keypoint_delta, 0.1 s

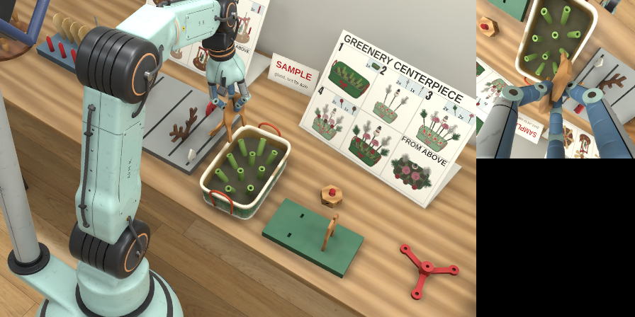R -13 927 920, 14 99 -9, -83 16 53, 1, tips 0 -12 146, 5 4 145, -6 4 145. Base. Camera 1161, 0 78 63, 100 0 0

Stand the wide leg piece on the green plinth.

R534517449517495488502501498t500518489i481487485m520487485
